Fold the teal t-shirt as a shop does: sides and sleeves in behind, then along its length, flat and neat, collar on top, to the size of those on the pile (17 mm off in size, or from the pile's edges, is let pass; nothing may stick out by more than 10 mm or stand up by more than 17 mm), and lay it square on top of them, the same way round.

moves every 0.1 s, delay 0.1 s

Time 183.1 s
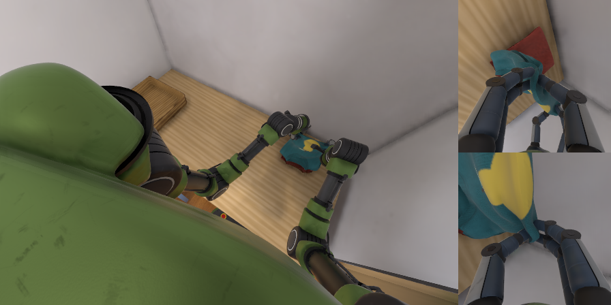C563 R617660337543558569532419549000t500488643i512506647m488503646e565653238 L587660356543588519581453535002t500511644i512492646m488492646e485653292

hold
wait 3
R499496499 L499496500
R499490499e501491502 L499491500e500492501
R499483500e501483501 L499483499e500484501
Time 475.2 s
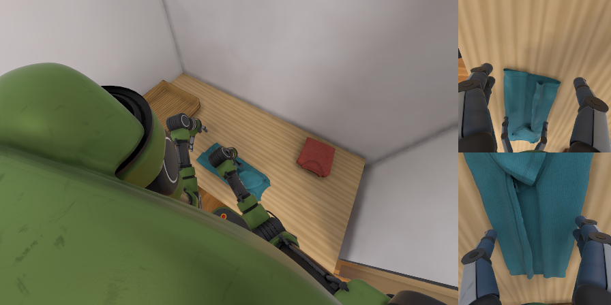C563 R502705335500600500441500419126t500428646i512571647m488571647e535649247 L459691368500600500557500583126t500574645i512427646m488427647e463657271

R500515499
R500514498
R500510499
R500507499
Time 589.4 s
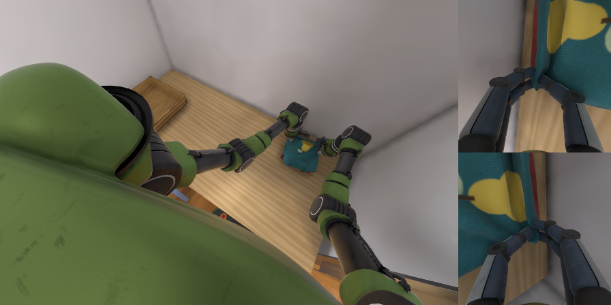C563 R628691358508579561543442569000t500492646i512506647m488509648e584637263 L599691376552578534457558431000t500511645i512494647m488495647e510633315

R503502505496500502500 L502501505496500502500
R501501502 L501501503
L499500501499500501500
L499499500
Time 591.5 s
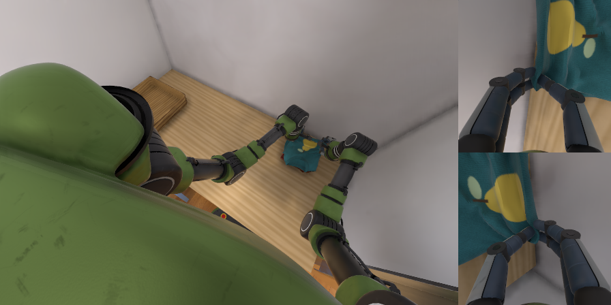C563 R624676352515565574535426558000t500492646i512506647m488509648e576647250 L595676369558567546464572440000t500511645i512494647m488495647e501644304

R491478482509499495500 L490478481509499495500
R491479481508499495500 L490479481508499495500
R490480481507499496500 L490480481507500496500
R490480481506499497500 L489481480506500496500
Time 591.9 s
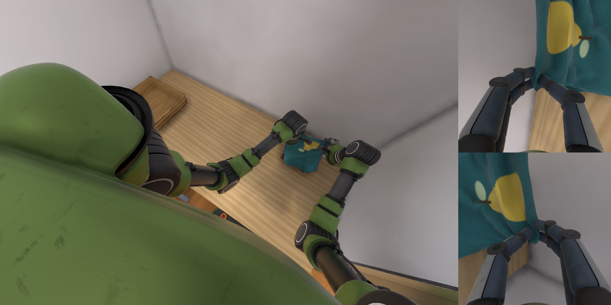C563 R622669346518556581530419550000t500493645i512506647m488509648e572651241 L592669363561558553469580448000t500511645i512494647m488495647e495648297

R489481481506499497500 L489481480505500497500
R489481481505500497500 L489481479505499497500
R489482480506500496500 L489481479506499497500
R489482479506500496500 L488483479506499496500
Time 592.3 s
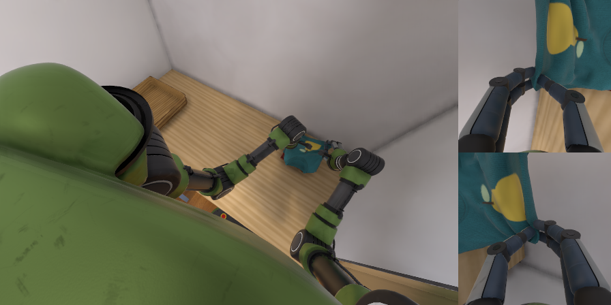C563 R618662340519550585526414544000t500493645i512506647m488509648e567654235 L589662356563552557473584453000t500511645i512494647m488495647e490651292

R489484478506499497500 L488484478506499496500
R488486478504499498500 L488486477
R488488477503499498500 L488488476503500498500
R487490476 L487491476502500499500
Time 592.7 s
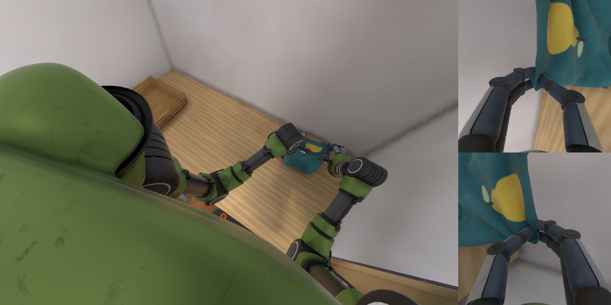C563 R615656333521543588523411539000t500493645i512506647m488509648e563656228 L585656349565546561477588459000t500511645i512494647m488495647e484654287

R487492475502500499500 L486493475502500499500
R486494474 L486494475502500499500
R486495474502500499500 L486495474
R486497474 L486497474
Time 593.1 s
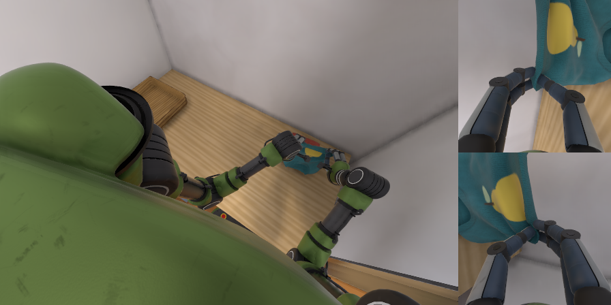C563 R610653324521541589521410537000t500493645i512506647m488509648e558657220 L581654341565544562478589460000t500511645i512494647m488495647e479655283

R487499475501500499500 L486499475501500499500
R488501477 L487502477
R488503479 L488503479
R490504482 L490504482
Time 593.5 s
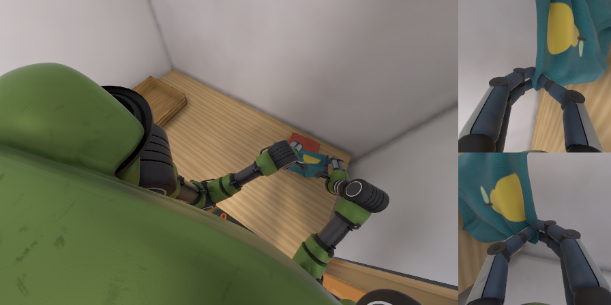C563 R606653316521540589521409536000t500493645i512506647m488509648e552657213 L577653332565542563479590461000t500511645i512494647m488495647e473656280

R491505485 L491504485
R494504489 L494504488
R495503491 L495503491
hold
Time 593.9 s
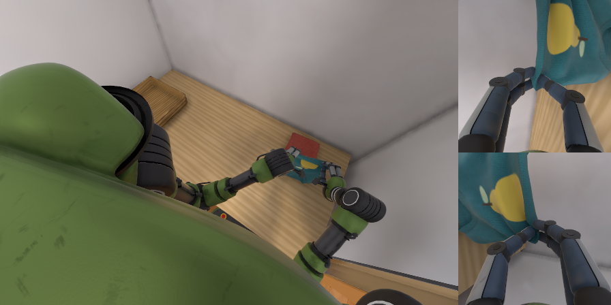C563 R603655310521540589520409536000t500493645i512506647m488509648e547656206 L574655327565542563479590462000t500510645i512494647m488495647e468657277

R498501496 L497501497
L498500498
hold
R499499499
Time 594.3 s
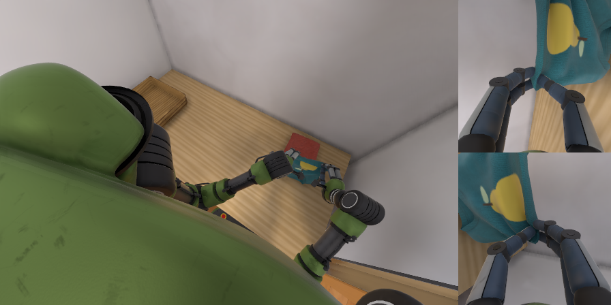C563 R602655309521540589520409536000t500493645i512506647m488509648e547656205 L573656326565542563479590462000t500510645i512494647m488495647e467657277

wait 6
R499500500 L499500500
R500501501 L500501501
R500502502 L500502502500500501500
R501504503 L501503504
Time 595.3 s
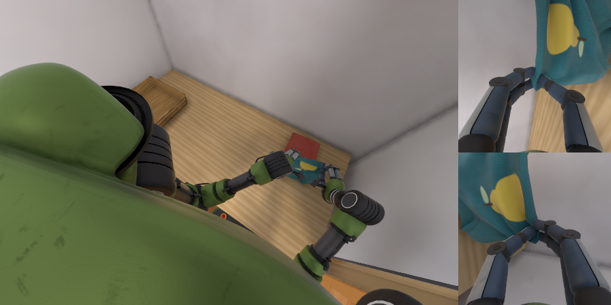C563 R602655309521540589520409536000t500493645i512506647m488509648e547656205 L573656326565542563479590462000t500510645i512494647m488495647e467657277

R502505504499500501500 L502505505499500501500
R503507506 L503506507
R504508509498500501500 L503508509499501501500
R505509511498500501500 L504509512498501501500
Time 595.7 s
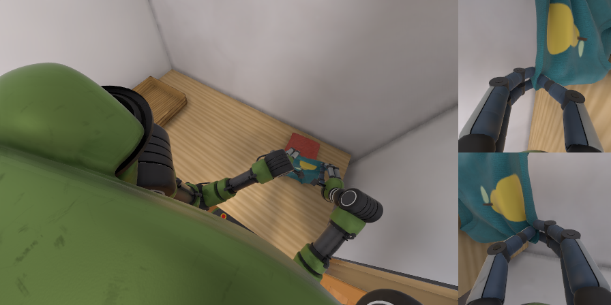C563 R603657311521541589521409536000t500493645i512506647m488509648e548657207 L574657327565544562478589461000t500511645i512494647m488495647e468657278

R506508513498500501500 L505508514498500502500
R507508515498500501500 L507507516497500502500
R508507516497500501500 L508506517497500502500
R508506517497500502500 L508506518497500501500
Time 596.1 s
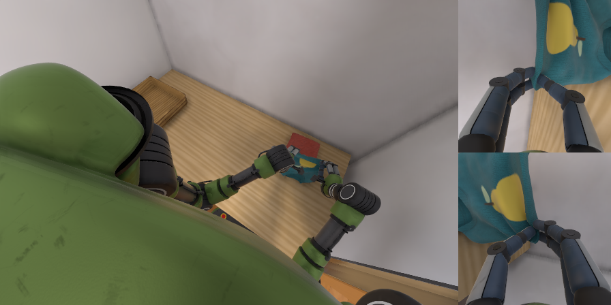C563 R606661315521543588522411539000t500493645i512506647m488509648e551657211 L576661332564546561476588459000t500511645i512494647m488495647e471657279

R508505517497500502500 L508506518497500501500
R509505518497500502500 L508506517497500502500
R509506517497500501500 L508505517497500502500
R509506517497500501500 L508506517497500502500
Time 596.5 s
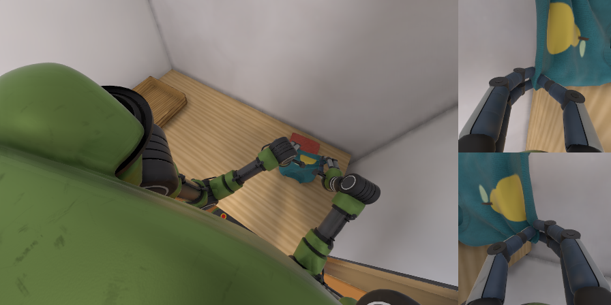C563 R609663321519547586525413542000t500493645i512506647m488509648e556657217 L579663338564550559474586455000t500511645i512494647m488495647e476656282

R508507517497500502500 L508507517497500502500
R508508516496500502500 L508509517497500502500
R508509516496500502500 L508509516496500502500
R508510516496500502500 L508510516496500502500
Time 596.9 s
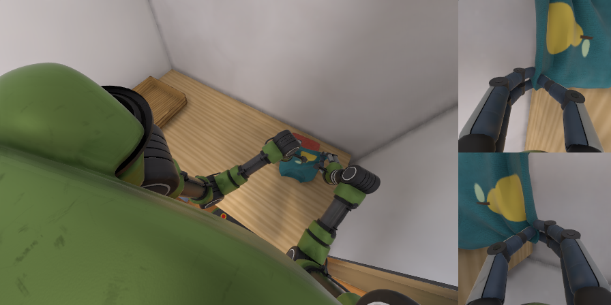C563 R612666328518551584526415545000t500493645i512506647m488509648e560656224 L583666344562554557472583452000t500511645i512494647m488495647e482654285

R508510515496500502500 L507510516496500502500
R508510515496500502500 L507510516496500502500
R508510515496500502500 L507510515496500502500
R508511515496500502500 L508511515496500502500
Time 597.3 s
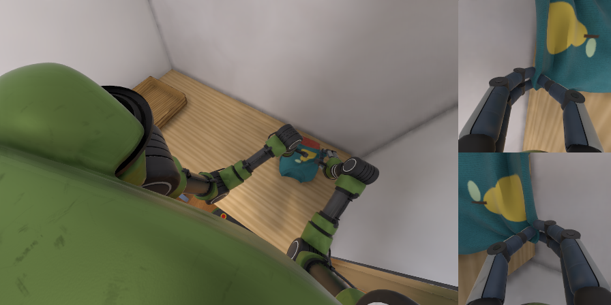C563 R615670333517555582529418549000t500493645i512506647m488509648e564655230 L586670350561558554470580448000t500511645i512494647m488495647e486653289

R508511515496500502500 L508511515496500502500
R508512515496500502500 L507512515496500502500
R507512515495500502500 L506512515496500503500
R507512514495500503500 L506512514496500503500
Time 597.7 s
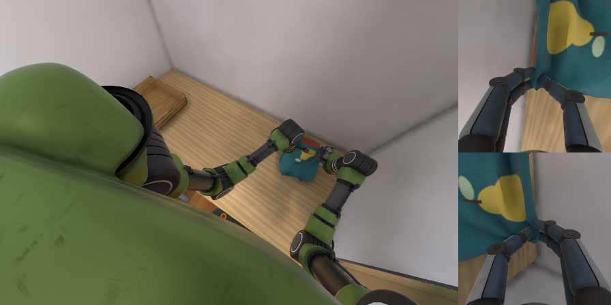C563 R618674339515559579531421553000t500493645i512506647m488509648e568653236 L589674356559562551468576444000t500511645i512494647m488495647e491651293

R507512513495500503500 L507512514495500503500
R507513513495500503500 L507513514495500503500
R507513513495500503500 L506514514495500503500
R506514513495500503500 L506514513495500503500
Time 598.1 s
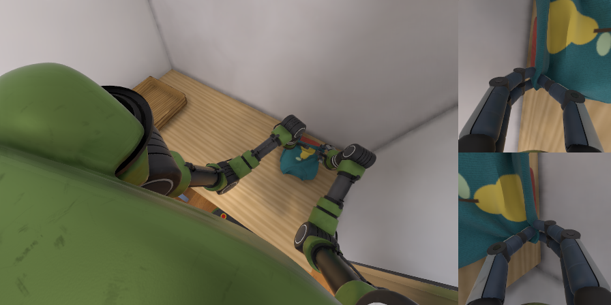C563 R621679344513565575533426558000t500493645i512506647m488509648e572651242 L591679361557567548465572440000t500511645i512494647m488495647e496648298

R506514513494500503500 L506514513494500503500
R506513513494500503500 L506513513494500503500
R506513512493500503500 L506512512493500503500
R506512511493500503500 L505512511493500504500
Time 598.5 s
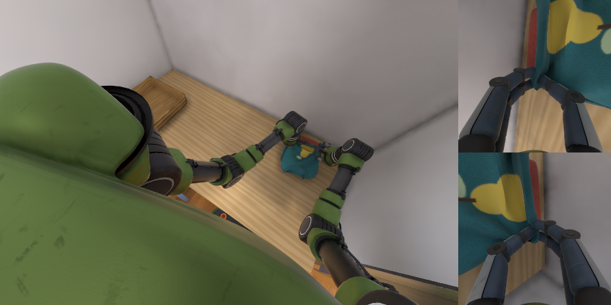C563 R623685349510571570537432563000t500493645i512506647m488509648e577646250 L594685366554573542462566435000t500511645i512494647m488495647e502643304

R506511510494500503500 L504511510494500504500
R505508508495500503500 L503509508495500503500
R503507506496500502500 L503506507496500502500
R502504504497500502500 L502504505497500502500
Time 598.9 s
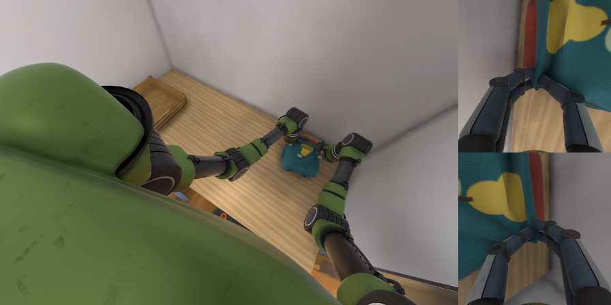C563 R625689352507575565539438568000t500493645i512506647m488509647e580643255 L596689369551578537460560431000t500511645i512494647m488495647e505639308

R501503503498500501500 L501503503498500501500
R501502501498500501500 L500502502
L500501501499500500500
R500500500
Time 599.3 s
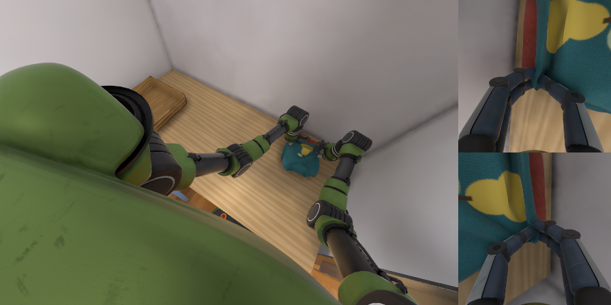C563 R626691353506578563540441570000t500493645i512506647m488509647e582641258 L597691370549580535459557429000t500511645i512494647m488495647e507637310

hold
hold
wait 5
R500497501t500523487m500479490 Li500519490
R501495503t500515491i500489494m500487493 L499498500499500500500t500484492i500511494m500511493
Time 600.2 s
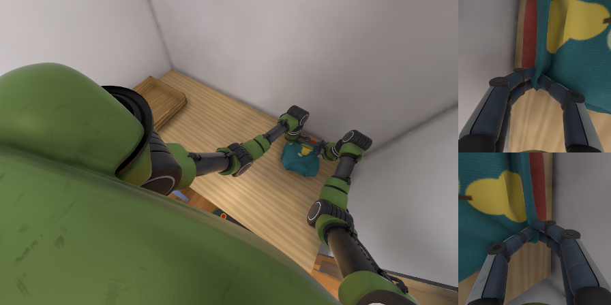C563 R626691353506578562540441570000t500493645i512506647m488509647e583641258 L597691370549580534459556428000t500511645i512494647m488495647e508637311

R502494505499500500500t500498497i500504498m500502497 L499497501t500500498i500496498m500496498
R502494504498500501500t500486500i500515500m500512499 L500496503498500501500t500511500i500485499m500485499
R502495504497500501500t500484501i500517500m500514500 L501495504498500502500t500514501i500484500m500484500
R501495504t500485502i500514501m500513501 L502495505498500502500t500514501i500486500m500486500
